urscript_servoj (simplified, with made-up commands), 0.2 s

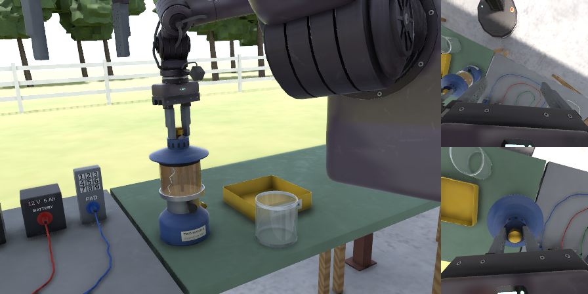R joints 116 8 -118 68 -77 33 152, 571 -61 274, 0 0 -100, 7 100 0, 34. L joints -9 146 35 106 -84 57 133, 403 262 468, 0 0 -100, 0 100 0, 110. Torso joints 825. Base. Camera -53 536 452, 62 -75 -25, -78 -63 -4
right: servoj([2.0189, 0.1350, -2.0609, 1.1838, -1.3504, 0.5684, 2.6458])
right: rq_move(177)
left: servoj([-0.1585, 2.5568, 0.6047, 1.8538, -1.4601, 0.9990, 2.3201])
left: rq_move(0)
set_torso([0.825])
set_base([0.000, 0.000, 0.0000])

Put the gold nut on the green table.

right: servoj([1.9908, 0.1359, -2.0602, 1.1827, -1.3360, 0.5443, 2.6872])
right: rq_move(225)
left: servoj([-0.1637, 2.5625, 0.6027, 1.8452, -1.4595, 1.0008, 2.3153])
set_torso([0.824])
set_base([0.000, 0.000, -0.0007])
